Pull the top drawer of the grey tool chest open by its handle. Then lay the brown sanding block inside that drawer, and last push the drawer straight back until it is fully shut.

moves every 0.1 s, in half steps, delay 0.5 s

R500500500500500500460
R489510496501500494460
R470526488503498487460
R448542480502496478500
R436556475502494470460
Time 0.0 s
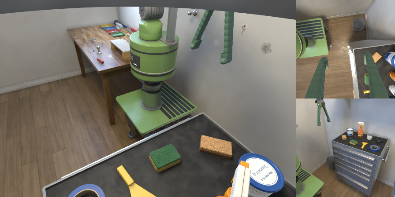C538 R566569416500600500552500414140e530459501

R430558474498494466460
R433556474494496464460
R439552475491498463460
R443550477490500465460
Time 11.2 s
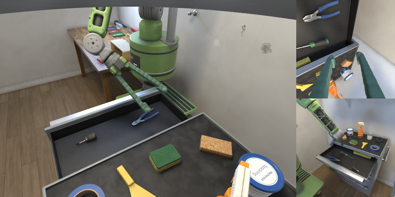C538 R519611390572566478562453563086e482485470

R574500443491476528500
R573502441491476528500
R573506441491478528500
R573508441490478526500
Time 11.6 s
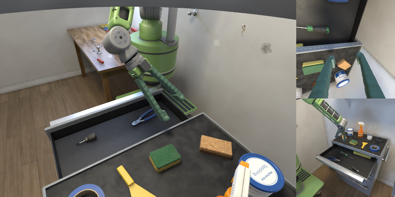C538 R535611378560579486558469576086e497487465

R572512442490478526500
R569518445492478525500
R558518454494482521500
R542516463494486515500
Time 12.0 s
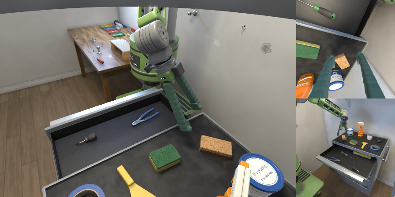C538 R551611365544589492547485587086e513495458

R522506480493492508500
R507502492
hold
hold
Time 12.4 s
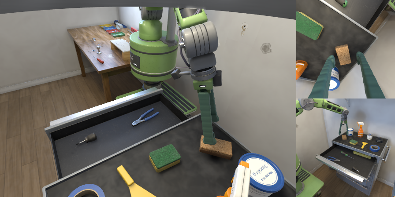C538 R566615353528596494534496594086e527512451

hold
hold
R503522500
R503544500
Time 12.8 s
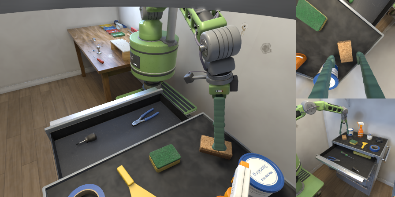C538 R569615351524597492531500595086e530516450

R504556499
R504554499
R503550500
R503542500
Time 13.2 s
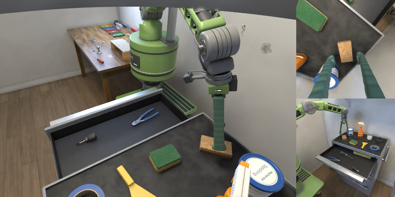C538 R569617351525597492531500595086e530516450

R502522499
hold
R500500500
hold
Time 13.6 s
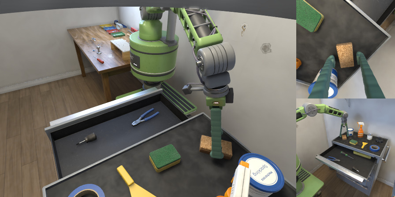C538 R570629351525597492531500595086e530522448

hold
hold
R500498500500500500460
R500500500500500500460
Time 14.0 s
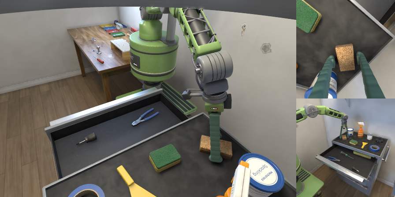C538 R570631351525597492531500595086e531523448

R500500500500500500460
hold
R500500500500500500460
R499500498500500500460
R500500500500500500460
R500500500500500500490
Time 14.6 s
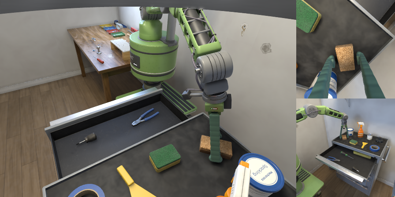C538 R570632351525597492531500595083e531523448

R500500500500500500490
R500500500500500500490
hold
hold
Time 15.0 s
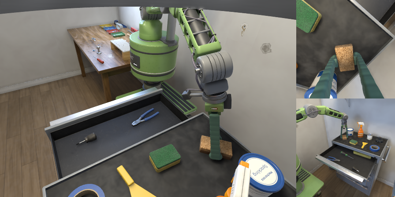C538 R570632351525597492531500595062e531524448

R498484501
R497458503
R495436507
R491432515
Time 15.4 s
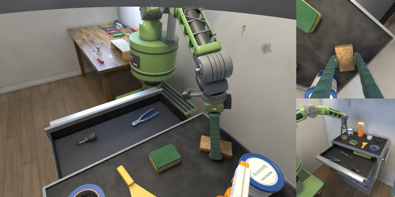C538 R570632351525597492531500595061e531523448

R491448515
R496474508
hold
hold
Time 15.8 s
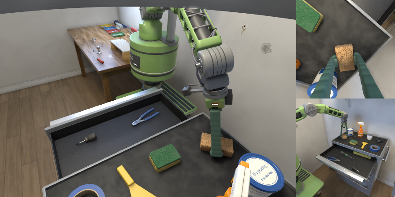C538 R569624351525597491531501595061e530518449

hold
R469498509500506500500
R438500519500512500500
R413498526500514500500
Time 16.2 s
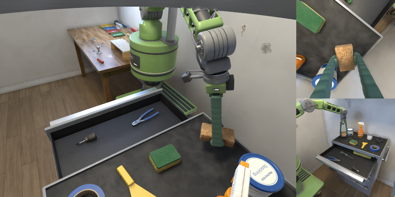C538 R568617353525597492531500595061e529512451

R400498532501516502500
R398500533501518502500
R397500532501518502500
R395500533501518502500
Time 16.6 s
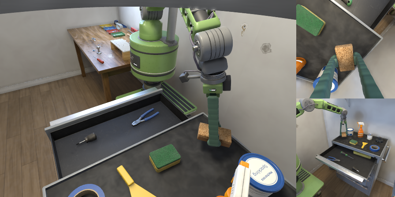C538 R562617355525596491535500594061e526507453

R397500532503518500500
R397498532501518502500
R397500532501518502500
R397500532501518502500
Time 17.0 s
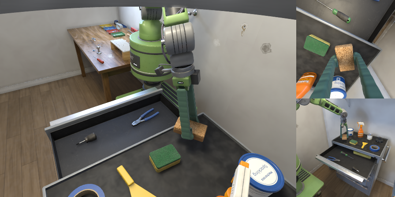C538 R540617362523596487547501588061e515494459

R397500532501518502500
R397502534501518502500
R397504532501518502500
R399514530501518502500
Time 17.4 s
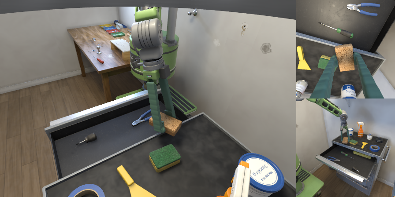C538 R517617369522596484559500581061e505487464

R403528529501518502500
R418546525501516502500
R435566521501516502500
R460588511501518502500
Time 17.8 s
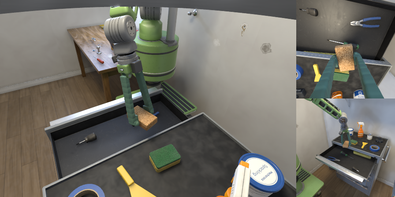C538 R495617376520596481569500572061e494483469

R485600504500518503500
R497600500500516503500
R500590500500514503500
R500574500498510501500
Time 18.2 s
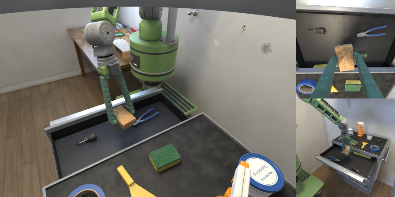C538 R477627382517596480578499563061e485486469

R500560500
R500542500
R500526500
R500510500
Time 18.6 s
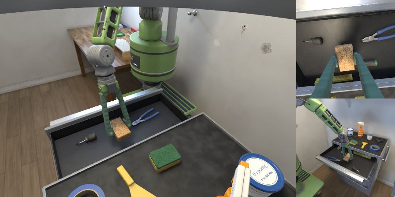C538 R474648382514597479585499553061e483497461

hold
hold
R500502500500500500519
hold
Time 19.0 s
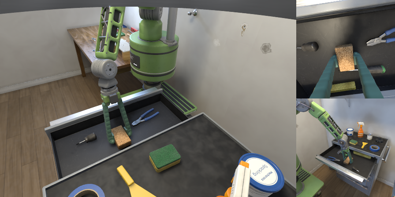C538 R474658382513597478586500552061e482503458

hold
hold
hold
hold
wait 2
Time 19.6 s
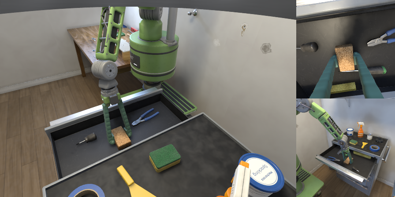C538 R474659382513597478586500551061e482503458

R500494500
R500474503499500498500
R498450507
R493424511496500498500
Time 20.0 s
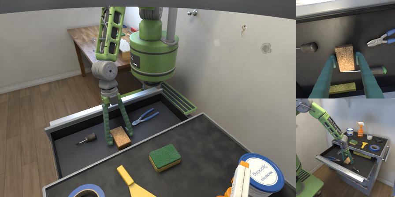C538 R474659382513597478586500551080e482503458

R490410516496500498500
R484408525497500497500
R478416536497500497500
R467438552497498497500
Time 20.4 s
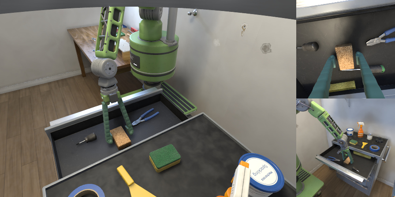C538 R474653383514596477586500551080e482499460

R457460571497498497500
R450480581497500497500
R446494590497500497500
R446500592497500497500
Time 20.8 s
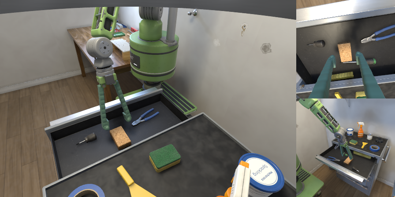C538 R471634388515595473586501551080e482484471

R444500594497500497500
R443500592497500497500
R445504591497500497500
R451512583497500497500
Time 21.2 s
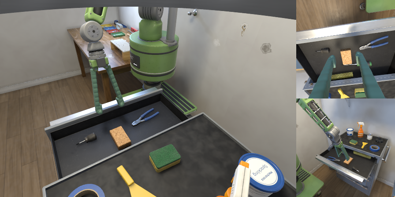C538 R460628405517594470586501551080e475476483

R458524572499498498500
R469542551500498500500
R481558531499500498500
R493566511
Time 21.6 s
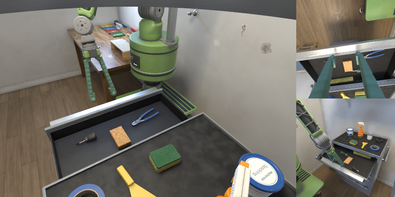C538 R448628426520592467586500551080e466472494

R502566496497500500500
R512548480498500501500
R519528469
R522510464
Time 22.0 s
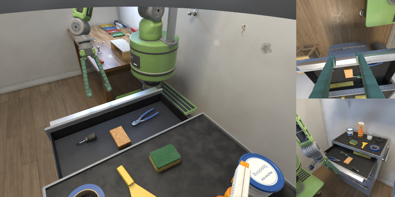C538 R441637437522591465586500552080e457476497

R524504463
R526500456
R531498449
R540498432
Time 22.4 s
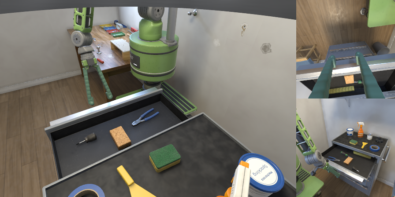C538 R443647434522591464586500552080e453484491

R547498421
R550498416
R550498416
R550498416
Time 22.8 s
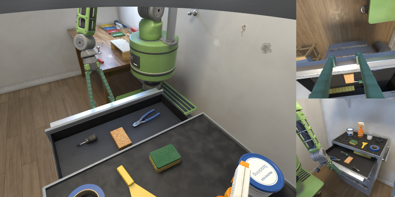C538 R449648425521591464586500552080e457485485

R550498416
R550498416
R549498417
R549498417
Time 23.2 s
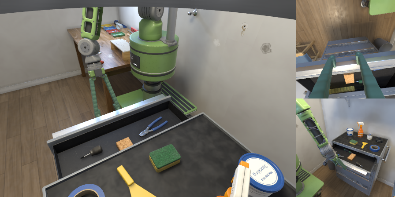C538 R459648408521591465586500551080e466488476

R549498417
R549498417
R545498422
R535498438
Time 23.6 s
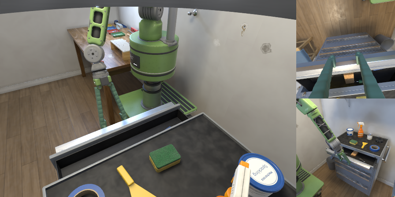C538 R469648391521591465586500551080e474492468

R526498456
R517498471
R512500477
R509500482
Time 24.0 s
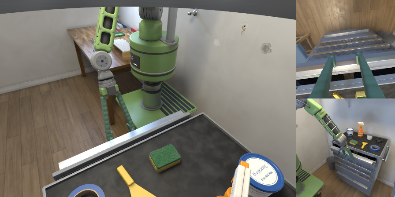C538 R479648374521591465586500552080e481498461

R507500487
hold
R502500496
R500500500
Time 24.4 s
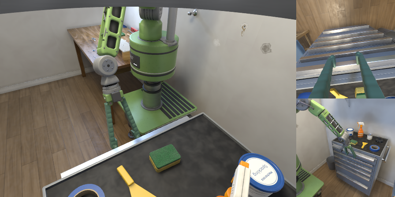C538 R484648367522591464586500552080e484501458

hold
R498500504
R488498520
R476494540
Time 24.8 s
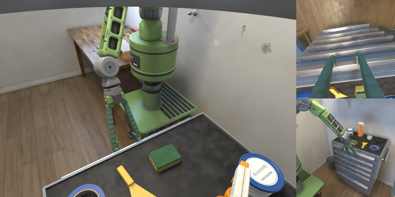C538 R485648365522591464586500552080e485502458

R462482559
R457472571
R458460569
R463454563
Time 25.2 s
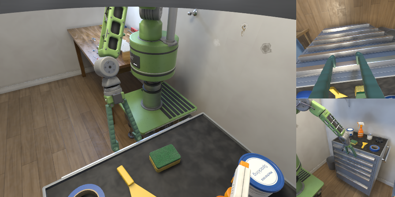C538 R484648367522591464586500552080e484501458

R473460550
R480472536
R489486519
hold
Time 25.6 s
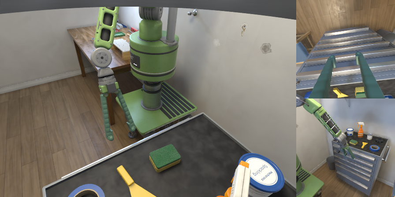C538 R475642380521590463586501551080e479491467

hold
hold
hold
hold
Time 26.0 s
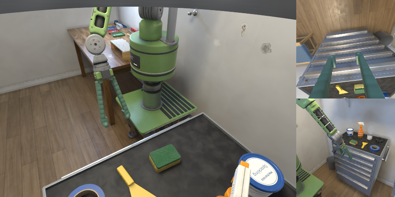C538 R471635389522590463586500552080e477484473

hold
hold
hold
hold
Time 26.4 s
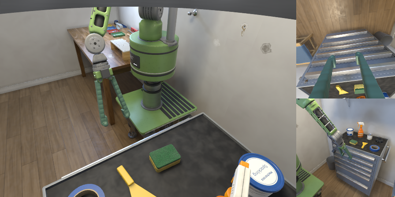C538 R471635389522591464586500552080e477484473

hold
hold
hold
hold
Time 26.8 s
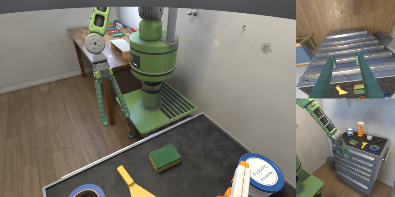C538 R471635388522591464586500552080e477484473

hold
hold
hold
hold
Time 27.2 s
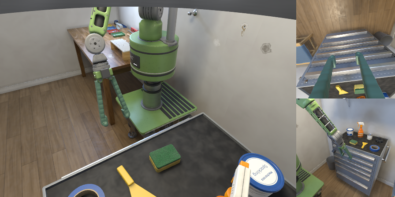C538 R471635388522591464586500552080e477485473

done
